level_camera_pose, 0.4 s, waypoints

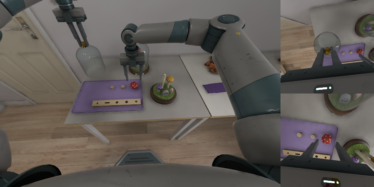R -40 443 464, 1 100 -1, 100 -1 5, 74. L -341 288 600, 1 100 -1, 100 -1 5, 27. Base. Head -3 52. Camera 535, 0 79 61, 100 0 0
R490611366501600499600499505074 L415572400501600499600499505027 B500500500 E500500

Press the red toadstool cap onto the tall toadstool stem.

R490617366500600500600500505074 L415572400500600500600500505000
